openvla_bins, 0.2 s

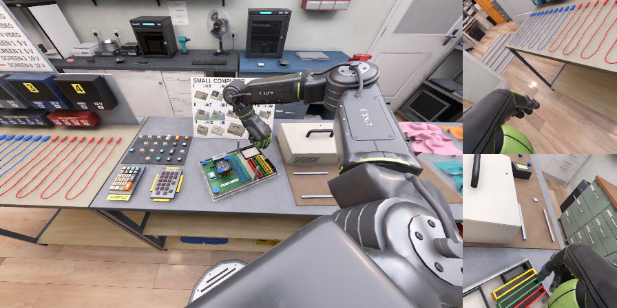R 107 -42 620, 0 60 80, 83 45 -34, 25, tips 16 19 124, 15 74 126, 6 44 74, -10 40 66, -21 39 60. L -568 243 253, 0 67 74, 89 34 -31, 96, tips 15 12 123, 21 -106 124, 4 -106 125, -13 -107 122, -28 -104 102. Base. Head -28 48. Camera 571, 0 -67 -74

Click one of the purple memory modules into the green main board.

127 128 128 128 128 128 66 128 128 128 128 128 128 128 128 128 128 128 128 128 128 128 127 128 128 128 128 128 255 128 128 128 128 128 128 128 128 128 128 128 128 128 128 128 128 126 127 128 128
